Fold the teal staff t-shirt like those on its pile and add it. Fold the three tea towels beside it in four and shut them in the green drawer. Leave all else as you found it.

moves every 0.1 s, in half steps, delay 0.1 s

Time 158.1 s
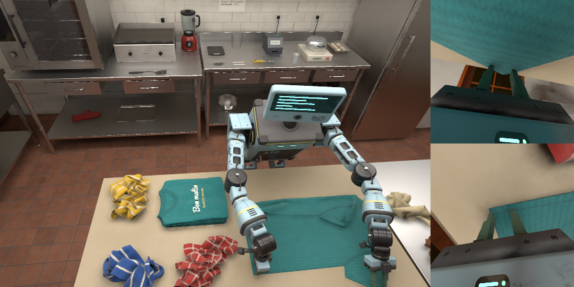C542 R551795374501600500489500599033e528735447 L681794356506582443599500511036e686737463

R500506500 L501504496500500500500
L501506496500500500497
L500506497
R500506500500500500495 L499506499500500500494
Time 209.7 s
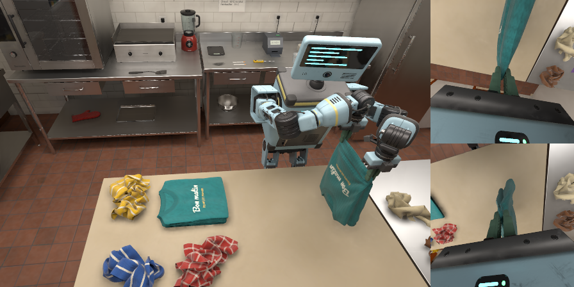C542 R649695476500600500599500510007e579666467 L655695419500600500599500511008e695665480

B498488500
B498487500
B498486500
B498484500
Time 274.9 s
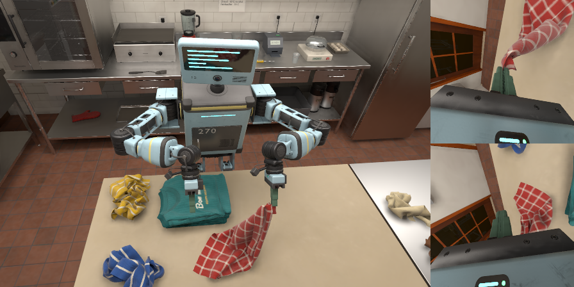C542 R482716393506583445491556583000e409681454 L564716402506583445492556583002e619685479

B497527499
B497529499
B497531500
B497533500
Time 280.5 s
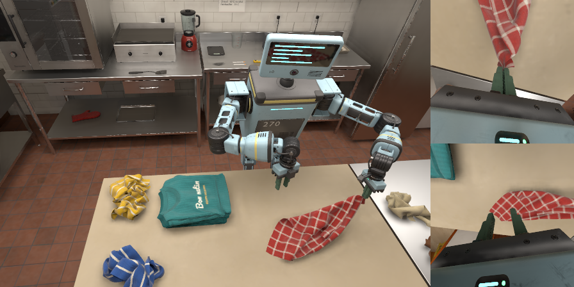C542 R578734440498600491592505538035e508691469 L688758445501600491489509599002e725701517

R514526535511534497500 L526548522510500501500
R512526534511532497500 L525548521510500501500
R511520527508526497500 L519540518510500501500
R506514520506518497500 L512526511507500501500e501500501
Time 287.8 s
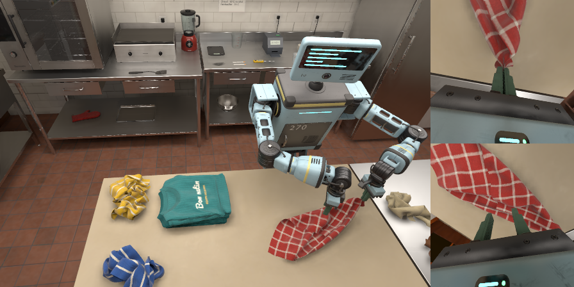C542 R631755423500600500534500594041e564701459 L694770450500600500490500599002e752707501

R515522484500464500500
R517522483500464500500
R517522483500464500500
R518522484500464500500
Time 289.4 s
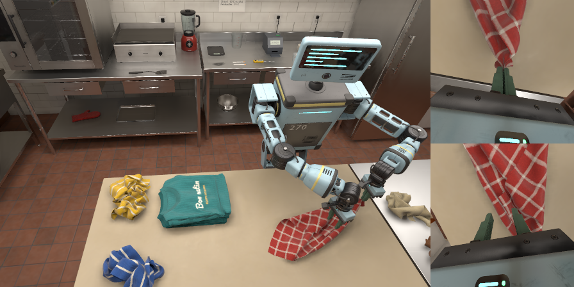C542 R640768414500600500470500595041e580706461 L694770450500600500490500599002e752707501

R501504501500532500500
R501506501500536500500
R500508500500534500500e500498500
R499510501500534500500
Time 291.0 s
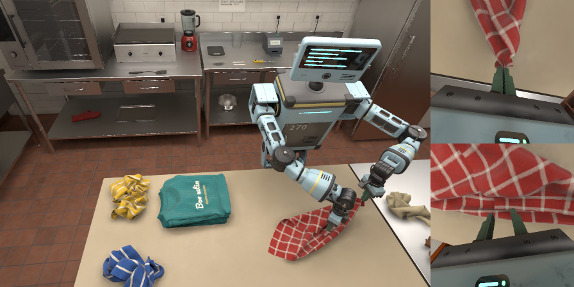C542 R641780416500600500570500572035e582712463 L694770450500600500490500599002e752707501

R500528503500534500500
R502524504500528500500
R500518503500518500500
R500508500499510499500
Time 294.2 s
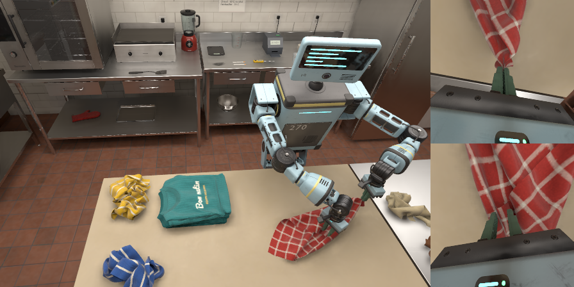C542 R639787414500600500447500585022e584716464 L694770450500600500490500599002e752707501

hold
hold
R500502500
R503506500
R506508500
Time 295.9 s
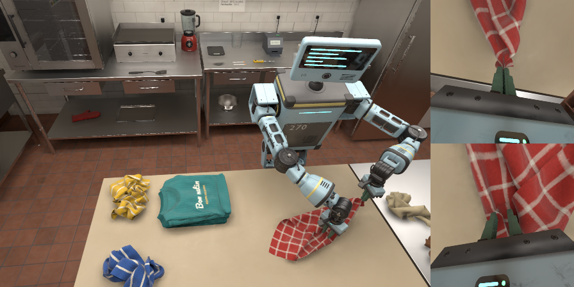C542 R640792414500600500445500584022e587718466 L694770450500600500490500599002e752707501

hold
hold
hold
hold
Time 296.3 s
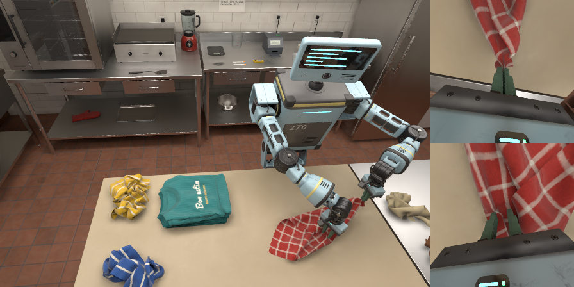C542 R640792414500600500445500584022e587718466 L694770450500600500490500599002e752707501

hold
R501504501
R501506501
R500508500
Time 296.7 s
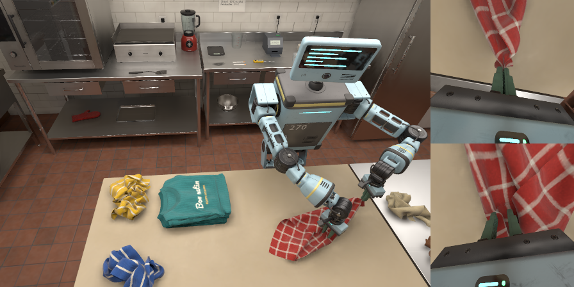C542 R640792414500600500445500584022e587718466 L694770450500600500490500599002e752707501

hold
R499506501
hold
R497506500501500501496
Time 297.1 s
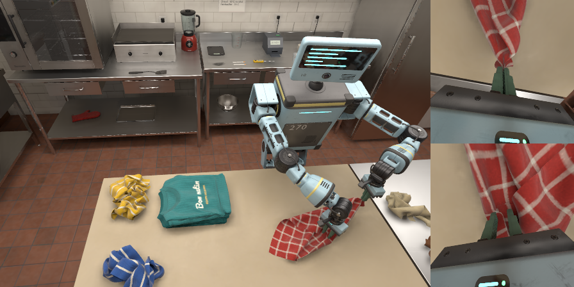C542 R640793414500600500445500584022e588718466 L694770451500600500490500599002e752707501

R499506499501500501493
R500502497500500500500
R500504497
hold
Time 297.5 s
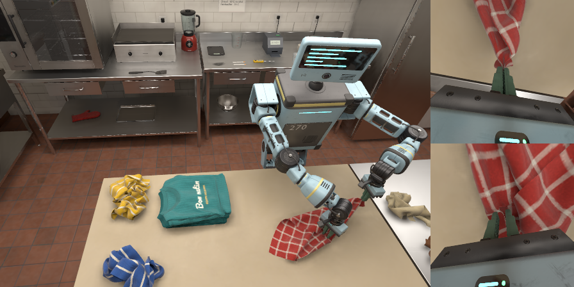C542 R640793413500600500445500584015e589719467 L694770450500600500490500599002e752707501

R503504500500500500497
R503504497500500500497
hold
R501504499500500500488
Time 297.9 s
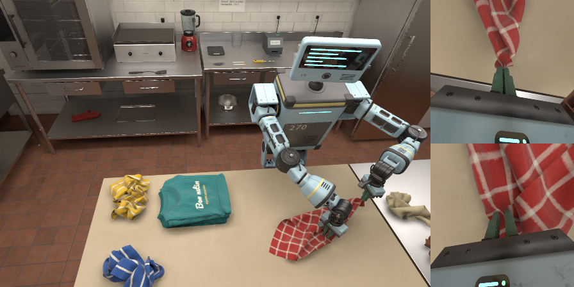C542 R640794413500600500445500584012e590719467 L694770450500600500490500599002e752707501

R503504497
R503504494
R503504494
R503506497
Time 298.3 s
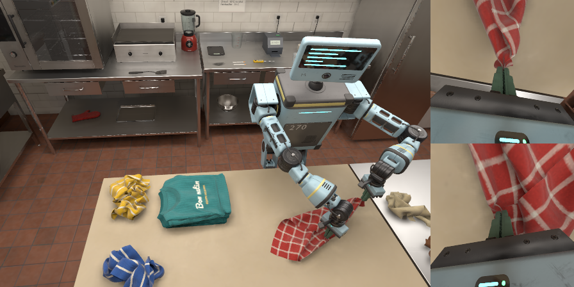C542 R641794412500600500445500584002e592719468 L694770451500600500490500599002e752707501

hold
hold
hold
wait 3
R499492501500502500500 L498494496
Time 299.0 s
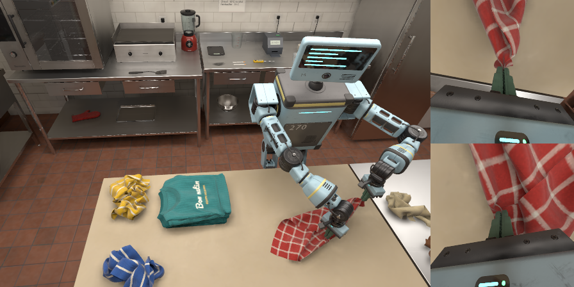C542 R641795412500600500445500584002e594719468 L694770451500600500490500599002e752707501

R497476503500506500500 L497486492
R494454503499508499500 L494476489
R493440507499510499500 L491470489
R489436509499512499500 L490466488
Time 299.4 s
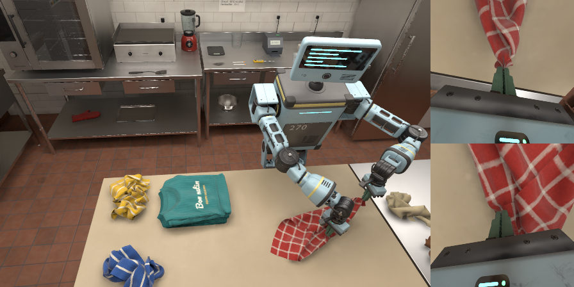C542 R640787413500600500449500586002e588717466 L693766449500600500490500599002e751706500

R486438512497512500500 L488466489499498499500
R483438512497510500500 L487464490496498499500
R479442513496510499500e450468486 L487462490494500500500
R475444515496510499500 L487462490494500500500
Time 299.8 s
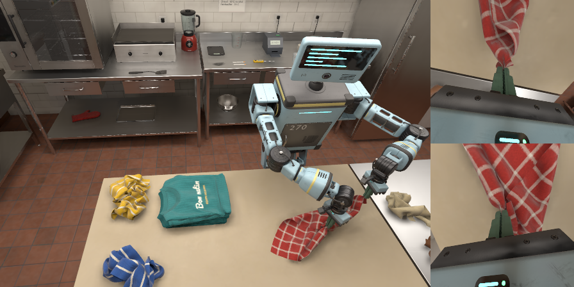C542 R637774415500600497456503590002e577711462 L691758446500600498489502599002e749703497

R472444515496510499500 L487460490496500499500
R469446515496510499500 L487458490496500499500
R468448514496510499500 L487460490494500500500
R468450516496510499500 L486460492494500500500
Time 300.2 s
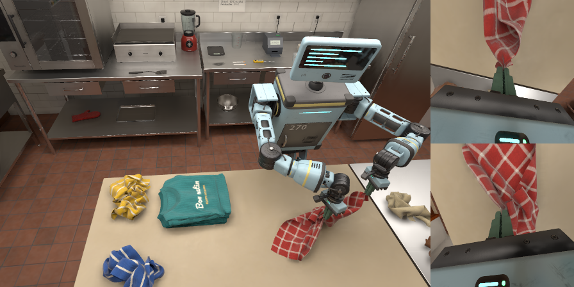C542 R631761419501600493463507593002e565705460 L688749444501600494489506599002e748699495

R468446516496510499500 L487458493494500500500
R466446515494510497500 L487456493493500499500
R468446514496510499500 L487456493
R471444513496510499500e465468502 L487456493496500499500
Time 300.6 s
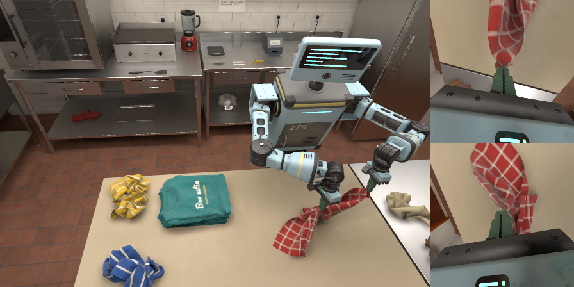C542 R623749422501599488471512595002e555700460 L685739442501599489489511599002e746695494

R473444513494510497500e468466505 L487454493493500499500
R475442512491508497500e469470506 L489454495490500499500
R478440509490506499500e472470506 L489452495490500499500
R479444510490506499500 L489454495490500499500
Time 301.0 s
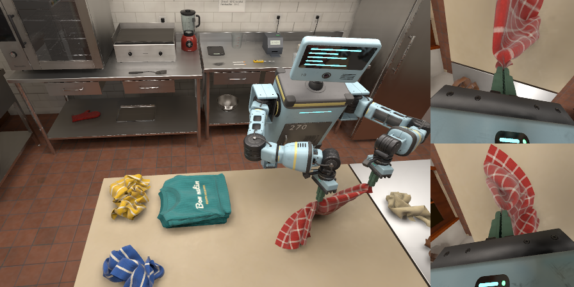C542 R618736425502598483477517596002e547693461 L682729441502599483489517598002e744690492

R480438509489506497500 L490450493487500499500
R479438508489504497500 L490450493487500499500
R480440509490504496500 L490450496489500497500
R480440509490506496500 L490450496489500497500e493468499
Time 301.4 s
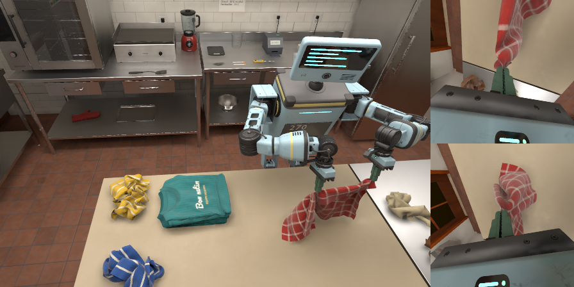C542 R613723427503597474481526595002e541687463 L680718440503597475489525596002e743685491

R483438509487506496500 L490448496487500499500
R482436508489506497500 L490448496487500499500
R483436509489506497500 L490448496489500500500
R485438507489506497500e485464513 L490446496489500500500
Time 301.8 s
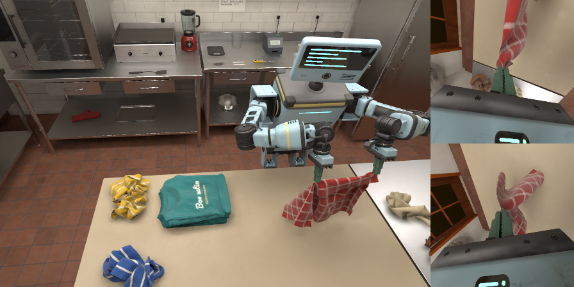C542 R609709429504594466486534593002e537681465 L677707439504594466490534593002e741678491

R485440505489506497500 L491448497489500497500
R487450505491504497500 L496456499491500497500
R493466504493502499500e492474509 L496472499493500499500
R496482502e493480507 L499484499
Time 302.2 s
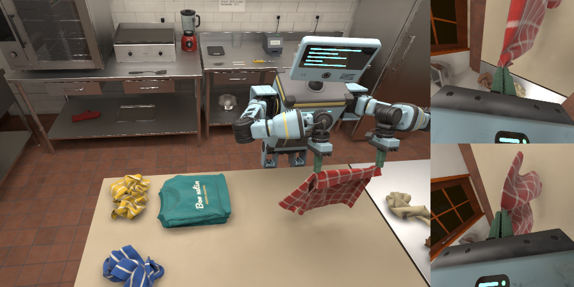C542 R606697431505591458490542590002e534675468 L676696438504591459490541591002e739673491

Re497492503 L500496500
hold
hold
R500498500
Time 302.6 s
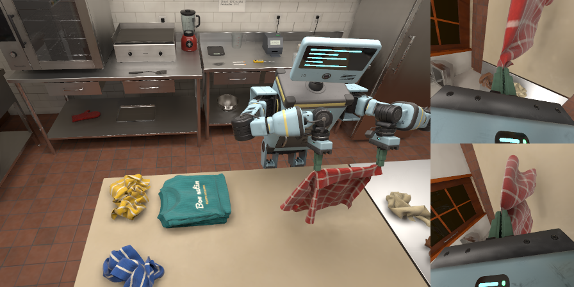C542 R606696431504590458490543590002e533672468 L676695438504591458490542590002e739672491

hold
hold
hold
hold
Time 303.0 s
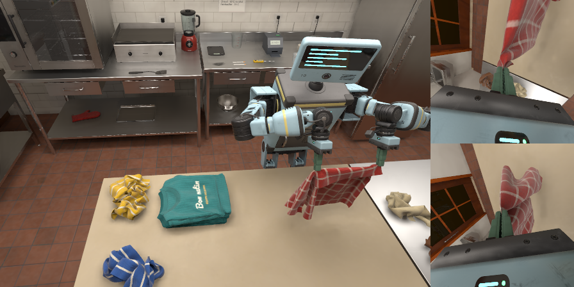C542 R606696431504590457490543590002e533672469 L676695438505591458490542590002e739672491

hold
hold
hold
hold
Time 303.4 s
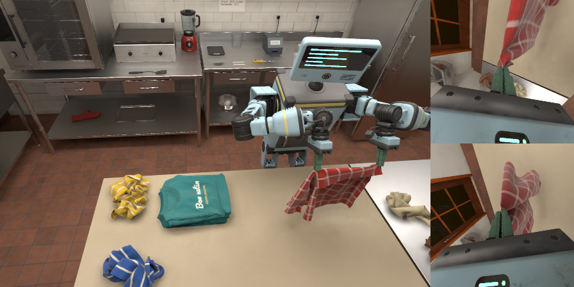C542 R606696431504590457490543590002e533672469 L676695438505591458490542590002e739672491

hold
hold
hold
hold
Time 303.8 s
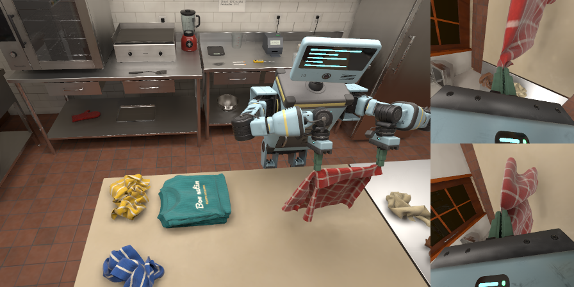C542 R606696431504590457490543590002e533672468 L676695438505591458490542590002e739672491

hold
hold
hold
hold
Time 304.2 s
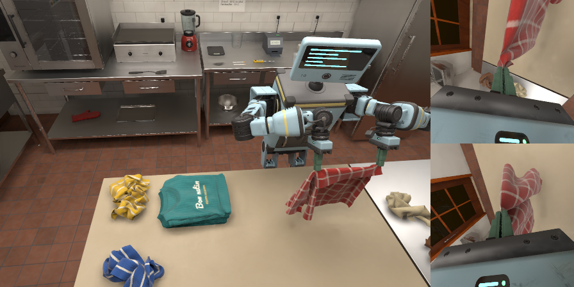C542 R606696431504590457490543590002e533672468 L676695438505591458490542590002e739672491

hold
hold
hold
hold
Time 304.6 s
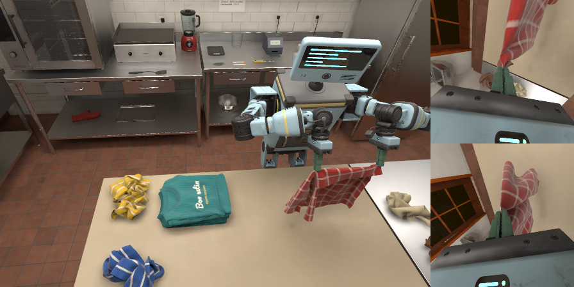C542 R606696431504590457490543590002e533672468 L676695438505591458490542590002e739672491

hold
hold
hold
hold
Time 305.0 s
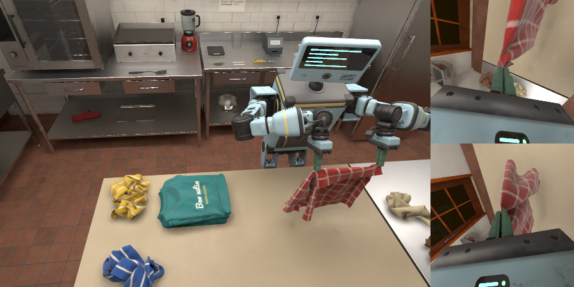C542 R606696431504590457490543590002e533672469 L676695438505591458490542590002e739672491

hold
hold
hold
hold
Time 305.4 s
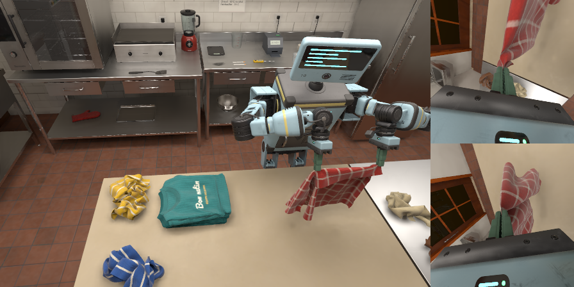C542 R606696431504590457490543590002e533672469 L676695438505591458490542590002e739672491

hold
hold
hold
hold
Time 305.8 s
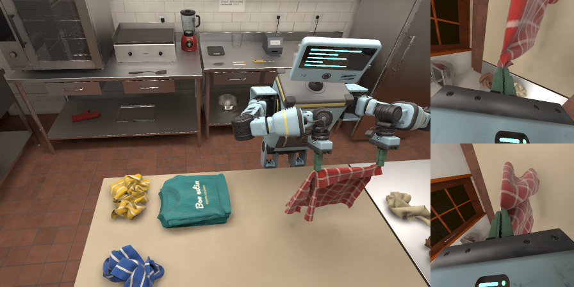C542 R606696431504590457490543590002e533672469 L676695438505591458490542590002e739672491

hold
hold
hold
hold
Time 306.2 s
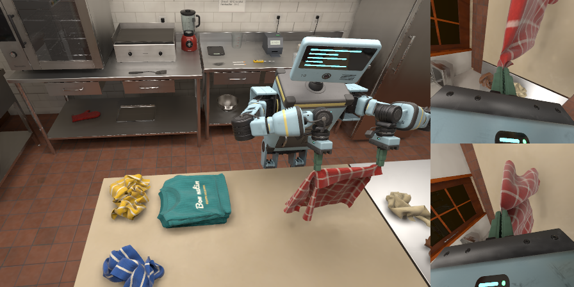C542 R606696431504590457490543590002e533672469 L676695438505591458490542590002e739672491

hold
hold
hold
hold
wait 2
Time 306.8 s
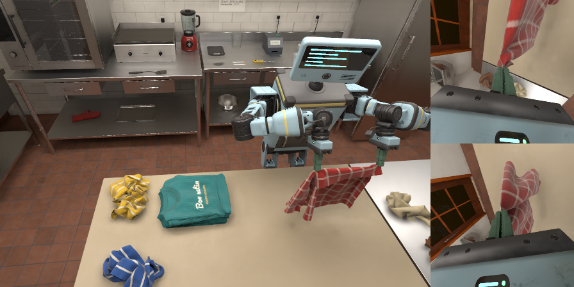C542 R606696431504590457490543590002e533672469 L676695438505591458490542590002e739672491

hold
hold
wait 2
R493502507503506497500 L496502490500506497500
R488504516504514496500 L490504479500512494500
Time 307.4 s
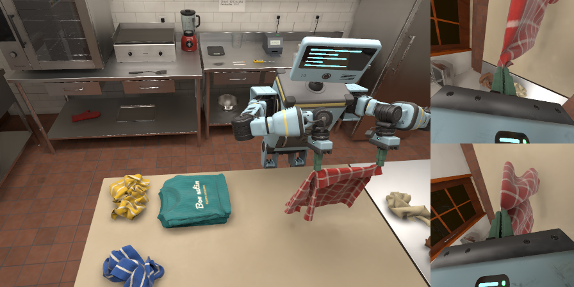C542 R606696431504590458491543590002e533672469 L676695438504591458491542590002e739672491

R481506526508520494500e485490510 L481506468501518490500
R475508532510526493500e478480518 L474508461501524487500
R474508536511528491500e476486516 L469510460501526487500
R477510536511528491500 L469512460501526487500
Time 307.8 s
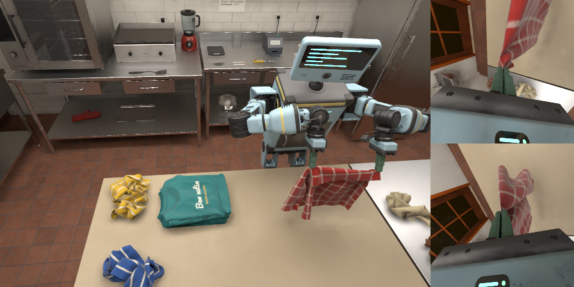C542 R601697437502593462508537592002e530670471 L671697431505591458509541591002e734672488

R478512535513528493500 L468512461501528487500
R481508534511528491500e481490515 L467508465500528489500
R483510536511530491500e479482519 L465512467500526489500
R484510534511528491500e479490516 L462512470501526487500
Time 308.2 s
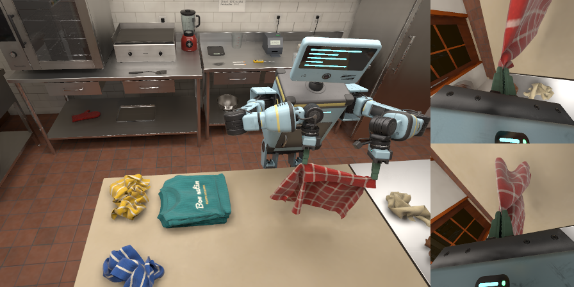C542 R597699445501595470531528591002e525669474 L664699422505591458531539587002e725672483

R485512533512528490500e480502512 L460512473501526487500
R487512531511528491500e483504509 L457514476501526487500
R488510533511528494500 L454510479501528487500
R490512534511528494500 L450512483501528487500
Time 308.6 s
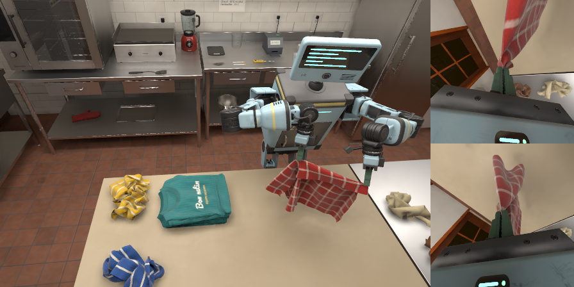C542 R594702452502597478552518584002e521668477 L654702416505591458552533579002e716672479

R490510534510528496500 L444510483500526489500
R491512533508528497500 L439510483500524489500
R494512533510528498500 L436510483501524487500
R495510534510526498500 L435510485503524489500
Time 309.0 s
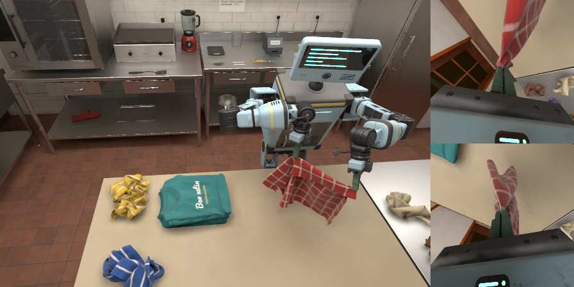C542 R592705461500599486571510570002e519669478 L640705412505591458571526566002e700672476

R497510533508526497500 L435512485501524490500
R499512533508526497500 L436512486500524489500
R501514531510528498500 L437514487500526489500
R502516530510530498500e500494503 L440514487500528489500
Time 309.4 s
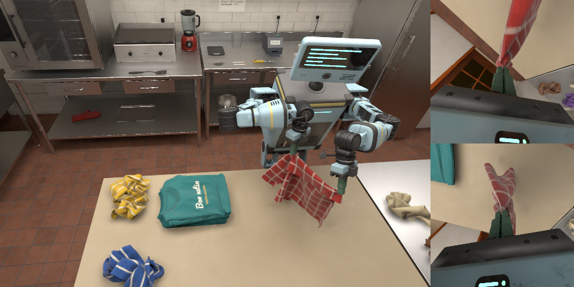C542 R592707467500600491582505557002e518669478 L627707410505591458582520553002e688672475

R505518527508530497500 L450516489501526487500
R509518522508528497500 L462518491501526487500
R515526519508524497500 L479528496504524490500
R524532515507518498500 L500532500504518493500
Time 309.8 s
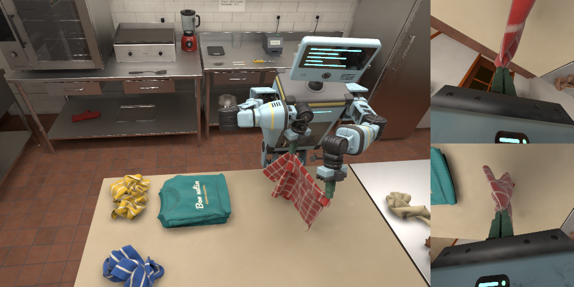C542 R593711473500600498593501537002e518668478 L617711408505591458593511535002e675674477

R536540512504510498500 L523540505506510497500
R543546513 L540546510507502501500
R544548514 L548548513507500501500
R544546514 L548546513507500501500
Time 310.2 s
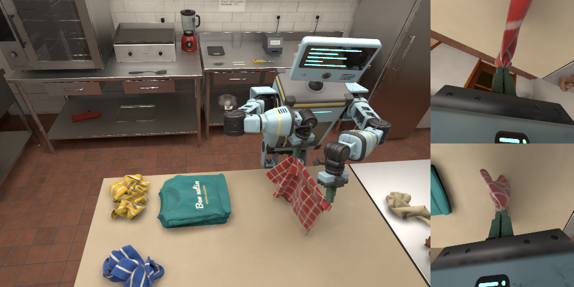C542 R601720476500600501595500531002e524671474 L622721409504593462595508530002e681678475

R544546514 L546546513508500500500
R544548514 L544550514508500500500
R543550513 L543550513508500500500
R543548513 L544550512509500503500
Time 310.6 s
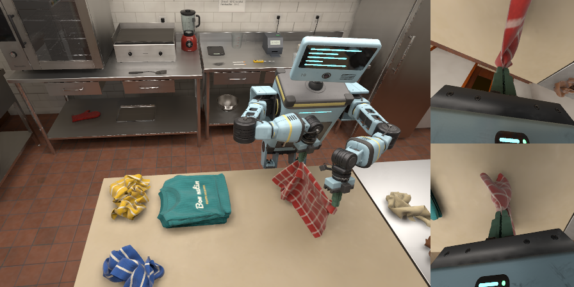C542 R611731479500600500595500531002e534674468 L633732412504595468595507530002e693683473

R541548515 L541550512509500503500
R543550516 L541550512508500500500
R541550515 L541550512508500500500
R543550513 L543552513508500500500
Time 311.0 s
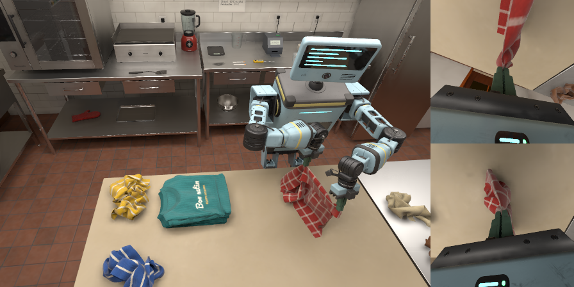C542 R620742482500600500595500531002e546680463 L642743415503597474595505530002e702689474

R541550512 L541552512507500501500
R541550512 L540550510507500501500
R541550512 L541550512507500501500
R540552513 L543552510507500501500
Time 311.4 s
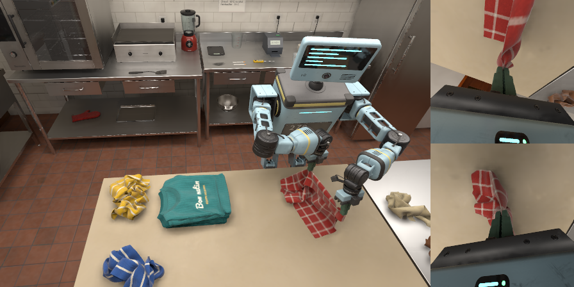C542 R630754484500600500595500531002e557686460 L651754418502598480595504531002e710695475

R541552512500500497500 L541552509507500501500
R541552512 L538552509508500500500
R540552510 L538552509506500500500
R540552510 L538554509506500500500
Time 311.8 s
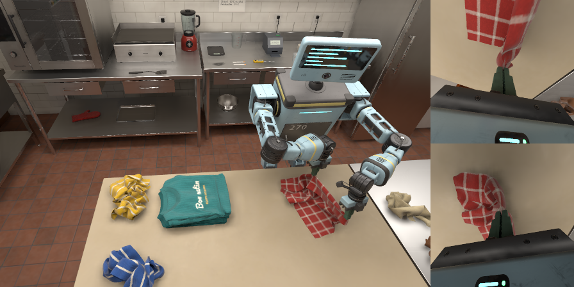C542 R639766486500600500595500531002e568694459 L660766420501599486595503531002e717701477

R540552510 L541554509507500501500
R538550509 L540550507507500501500
R531540508e536522506 L531540505506500500500
R523528505e526512505 L521528504
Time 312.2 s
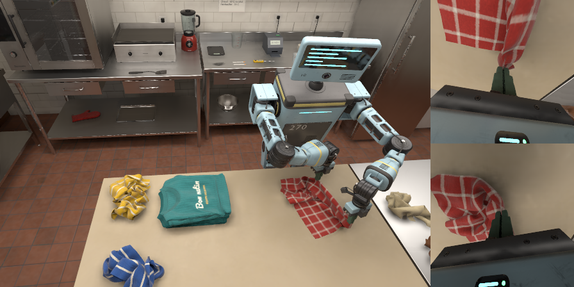C542 R647777488500600500595500531002e578703461 L669777422501600491595502531002e722707480

R510514501 L511516503
L501504501500500500500
hold
hold
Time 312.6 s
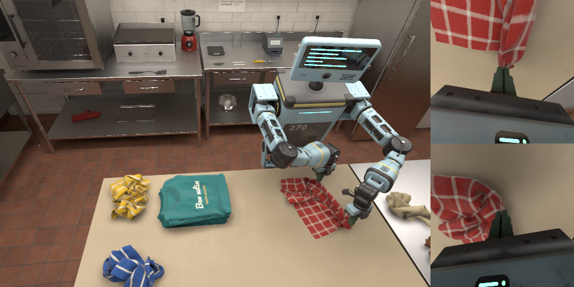C542 R649780488500600500595500531002e581704461 L671780422501600491595502531002e723709481

hold
R501500501
hold
hold
